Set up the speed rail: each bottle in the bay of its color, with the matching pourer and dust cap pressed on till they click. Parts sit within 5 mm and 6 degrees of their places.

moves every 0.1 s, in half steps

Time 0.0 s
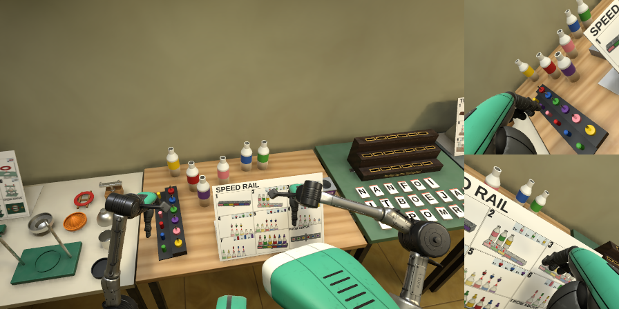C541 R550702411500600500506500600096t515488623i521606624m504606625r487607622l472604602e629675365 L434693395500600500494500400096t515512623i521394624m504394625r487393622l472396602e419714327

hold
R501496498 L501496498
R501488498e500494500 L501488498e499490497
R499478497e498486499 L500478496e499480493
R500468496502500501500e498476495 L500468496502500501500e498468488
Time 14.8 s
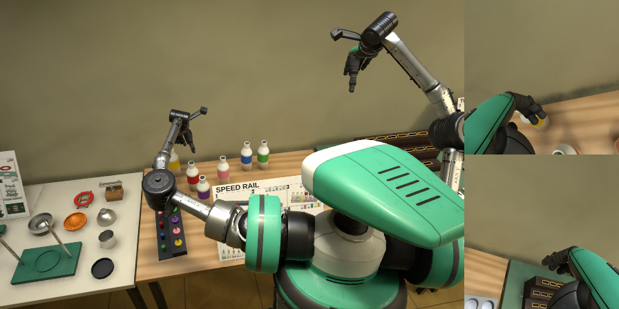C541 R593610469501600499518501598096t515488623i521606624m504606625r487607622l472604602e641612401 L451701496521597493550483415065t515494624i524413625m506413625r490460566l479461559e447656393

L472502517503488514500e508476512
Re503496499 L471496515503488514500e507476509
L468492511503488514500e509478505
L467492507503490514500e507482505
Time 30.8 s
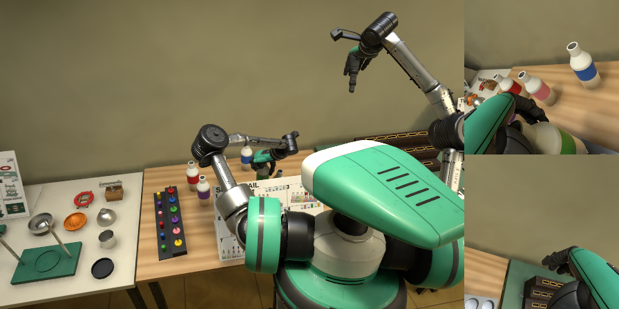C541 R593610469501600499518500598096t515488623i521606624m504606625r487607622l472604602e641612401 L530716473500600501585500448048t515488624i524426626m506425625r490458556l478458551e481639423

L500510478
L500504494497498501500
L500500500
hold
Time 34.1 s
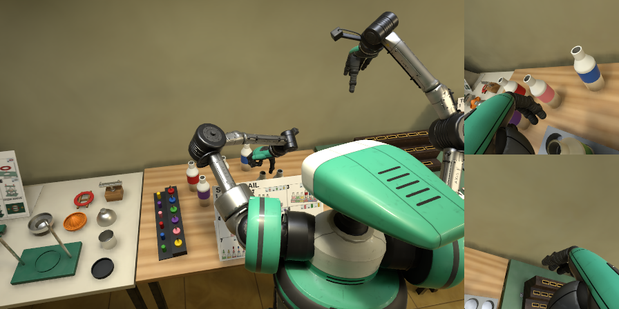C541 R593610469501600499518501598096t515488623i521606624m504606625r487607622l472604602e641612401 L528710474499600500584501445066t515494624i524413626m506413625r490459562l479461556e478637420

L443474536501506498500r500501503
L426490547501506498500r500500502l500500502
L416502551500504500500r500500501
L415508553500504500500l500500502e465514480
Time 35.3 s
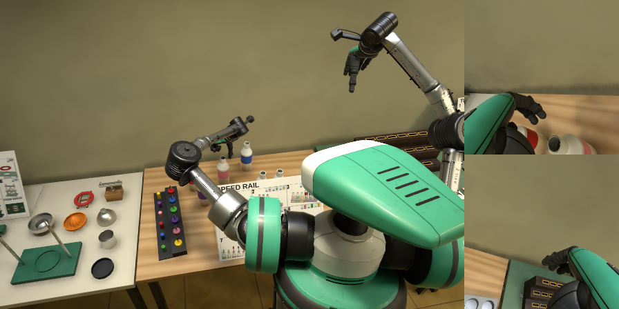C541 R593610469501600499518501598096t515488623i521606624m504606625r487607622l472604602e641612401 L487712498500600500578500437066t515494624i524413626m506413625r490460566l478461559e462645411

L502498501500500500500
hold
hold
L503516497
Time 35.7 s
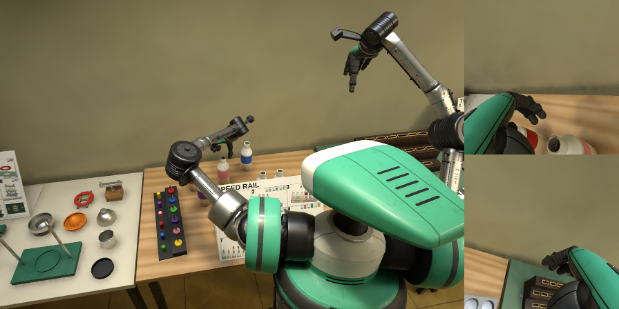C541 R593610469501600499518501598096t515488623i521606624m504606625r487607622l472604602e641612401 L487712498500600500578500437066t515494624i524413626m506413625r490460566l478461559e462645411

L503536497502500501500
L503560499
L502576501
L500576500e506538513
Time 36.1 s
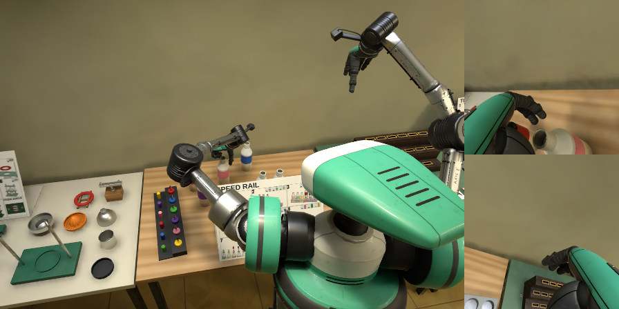C541 R593610469501600499518500598096t515488623i521606624m504606625r487607622l472604602e641612401 L487721498500600500578500437066t515494624i524413626m506413625r490460566l478461559e463649413

L498564499t500497500i500502500m500503500
L498542499t500494500i500505500m500505500
L501522498m500505500
L501508498t499495500i500505500m500505500
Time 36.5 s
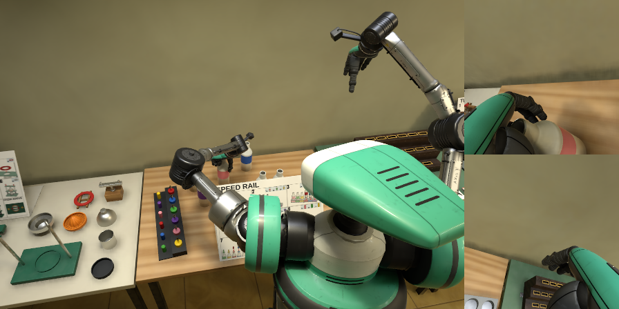C541 R593610469501600499518501598096t515488623i521606624m504606625r487607622l472604602e641612401 L487734498500600500578500437057t516489624i524417626m506417625r490460566l478461559e463654414

Lt499496500i500505500m500505500
Lt500496500i500505500m500505500
Lt500501500i500505500m500501500
Lt500499500i500501500m500501500
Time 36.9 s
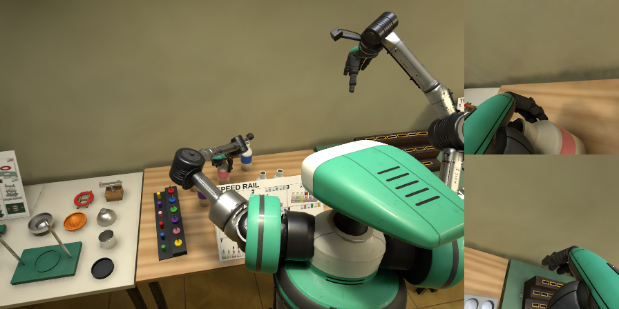C541 R593610469501600499518501598096t515488623i521606624m504606625r487607622l472604602e641612401 L487734498500600501578500437052t515488624i524422626m506421626r490460566l478461559e463655414

Lt501489499i499504499m500505499r500500499l501500499
Lt501479497i499508499m500509498r500500497l501500497
Lt502474495i499511498m500512497
L500496500r500500497l501500497
L502484501t502475495i499514498m500514496r500500497l501499498
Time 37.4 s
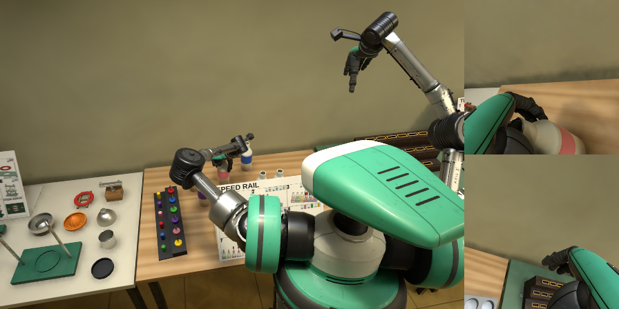C541 R593610469501600499518501598096t515488623i521606624m504606625r487607622l472604602e641612401 L487734498500600500578500437048t515485624i524422625m506421625r490460563l479461556e463655414

L503468497500498500500l501499498
L513448483500496500500r500500497l500500498
L526436467499494502500
L539436449500492500500r500500497l500500498
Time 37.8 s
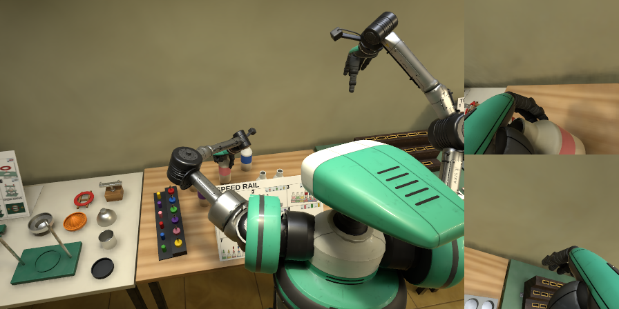C541 R593610469501600499518501598096t515488623i521606624m504606625r487607622l472604602e641612401 L490724495500600501580501439048t515485624i524423625m506422625r490460560l479460554e462652412

L552448432498492499500e496476488
L560462422498492499500e498480493
L563474419497492501500i498512498m499513497r500499498l500499499e504482500
L560490422497492501500
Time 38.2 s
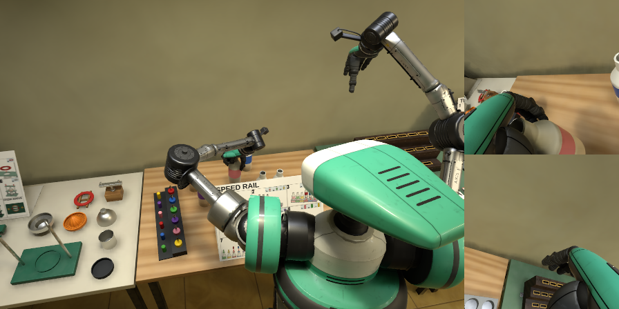C541 R593610469501600499518501598096t515488623i521606624m504606625r487607622l472604602e641612401 L502716480500600501583501444048t515485624i524423625m506422625r490460558l479460552e461647410

L555496429497492501500
L542506447498492499500m500513497r499499499l500499499
L526512467498494499500
L513512483
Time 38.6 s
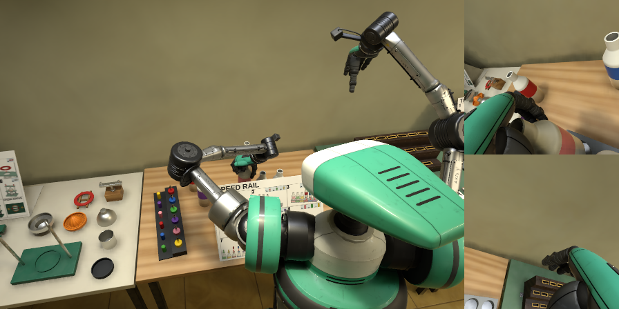C541 R593610469501600499518501598096t515488623i521606624m504606625r487607622l472604602e641612401 L511716469500600501586501449048t515485624i524423625m506422625r490458556l478458551e463647412

Lr500498499
hold
L500498500
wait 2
L496504505499500497500
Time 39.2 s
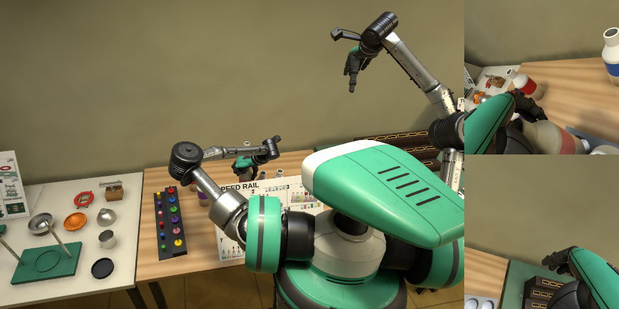C541 R593610469501600499518501598096t515488623i521606624m504606625r487607622l472604602e641612401 L512717468500600500586500449048t515485624i524423625m506422625r490457555l478458551e463647413

L495508509
L495516507501500498500
L499522502500498500500
L500526500500486500500
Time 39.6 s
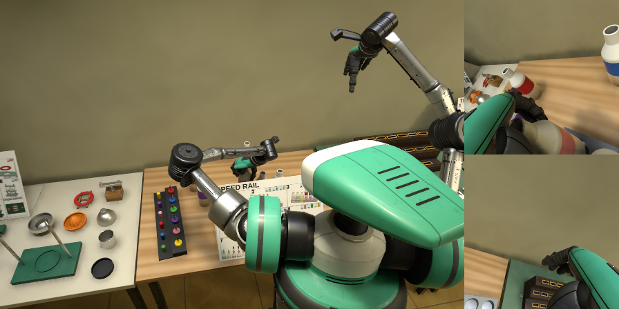C541 R593610469501600499518501598096t515488623i521606624m504606625r487607622l472604602e641612401 L511721470501600500586499449048t515485624i524423625m506422625r490457555l478458551e463649413

L501524498500474500500e521504519
L500520500502468501500
L500518500502472501500
L500530500500494500500
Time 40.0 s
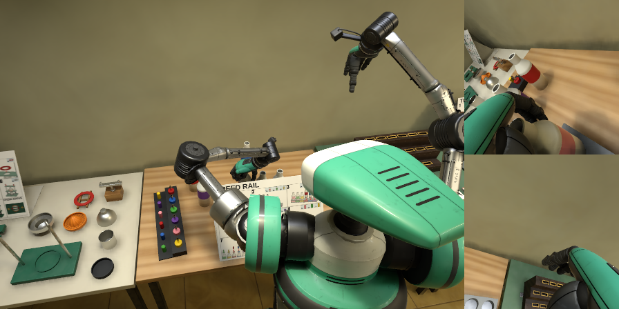C541 R593610469501600499518501598096t515488623i521606624m504606625r487607622l472604602e641612401 L511725470501600501595499468048t515485624i524423625m506422625r490457555l478458551e467650417

L501540498498518499500
L501538498500532500500t501474495
L501528498500532500500
L500516500500520500500
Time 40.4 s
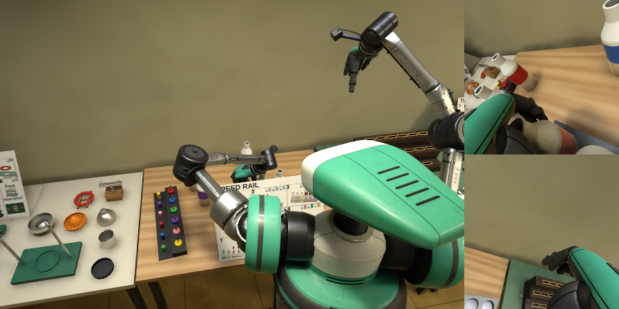C541 R593610469501600499518501598096t515488623i521606624m504606625r487607622l472604602e641612401 L511733470501600500587499451048t515485624i524423625m506422625r490457555l478458551e465653416

hold
hold
hold
L500502500t501480497i499509499m500510498
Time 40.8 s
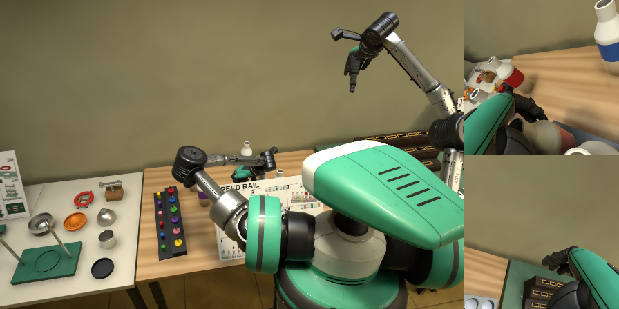C541 R593610468501600499518500598096t515488623i521606624m504606625r487607622l472604602e641612401 L511733470501600500586499449048t515485624i524423625m506422625r490457555l478458551e465653416

L501500498500500500500t500493500i500503500m500503500
Lt500501500i500499500m500499500
L500498500t500501500i500499500m500499500
L500486500t500501500i500498500m500498500e499486497
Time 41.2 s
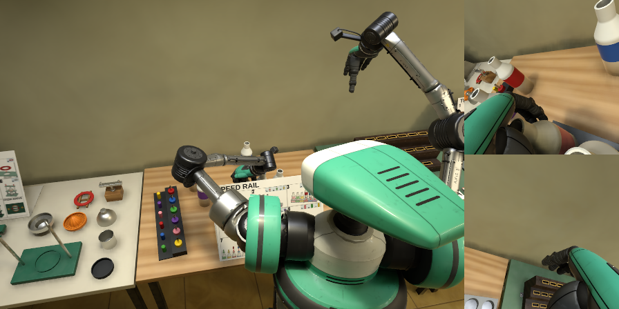C541 R593610469501600499518501598096t515488623i521606624m504606625r487607622l472604602e641612401 L511733470501600500586499449052t514487624i524421625m506420625r490457555l478458551e465653415

L500470500t500502500i500498500m500498500
L501446498t500505500i500495500m500495500r500501501l500501501
L501428498t501507500i500492500m500493500r500501502
L500412500t501505500i500494500r500502506l501502505
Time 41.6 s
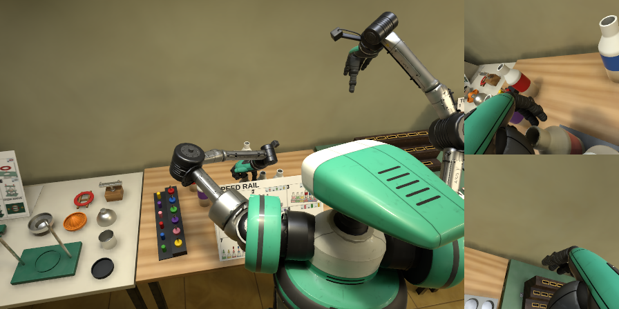C541 R593610469501600499518501598096t515488623i521606624m504606625r487607622l472604602e641612401 L511723470501600500586499449061t514492625i524416626m506415626r490458556l478459551e463649413

L500406500r500501504l501501504e493466484
L500408500r500501507l501502504e495466485
L500418500l501502503e498472489
L500438500r500501504
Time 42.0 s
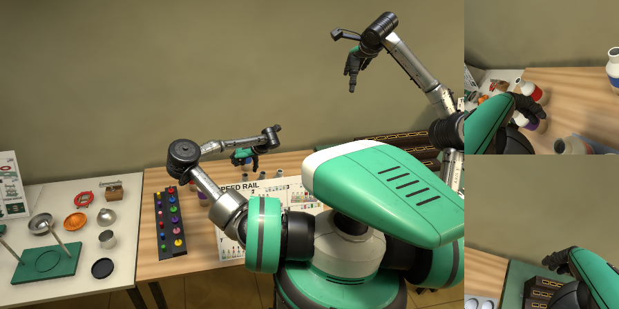C541 R593610469501600499518501598096t515488623i521606624m504606625r487607622l472604602e641612401 L511704470501600500586499449066t515494625i524413625m506412625r490459564l479462557e462643410

L500458500t500499500r500500502l500500502
L500480500
L500494500r500500501
Ll500499501
hold
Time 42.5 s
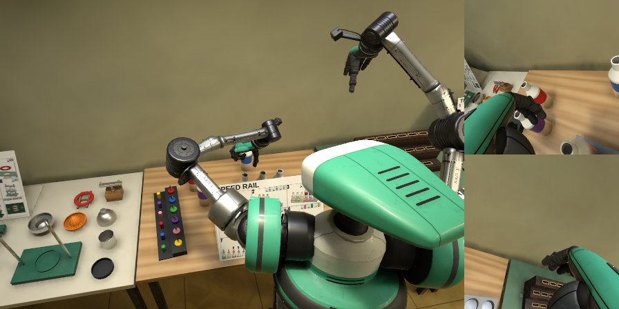C541 R593610469501600499518501598096t515488623i521606624m504606625r487607622l472604602e641612401 L511698470501600500586499449066t515494625i524413625m506412625r490460566l479461559e462641409

B500500501
B501497510
B502491527
B503486545
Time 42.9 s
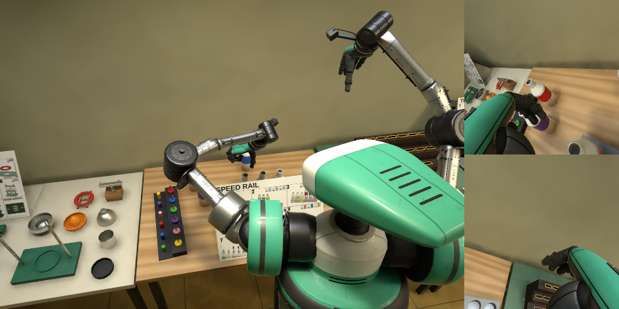C541 R589610470501600499514500599096t515488623i521606624m504606625r487607622l472604602e641612404 L508698468501600500588499452066t515494625i524413625m506412625r490460566l479461559e461641406

B504483556
B505481560
B505482558
B504485548
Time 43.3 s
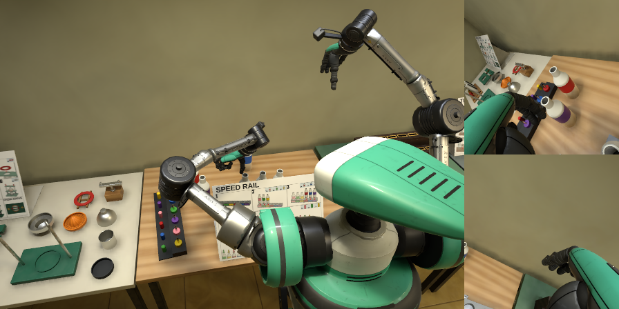C541 R576610474501600499496501600096t515488623i521606624m504606625r487607622l472604602e638612417 L496698457501600500595499469066t515494625i524413625m506412625r490460566l479461559e460641389

B502490531
hold
hold
hold
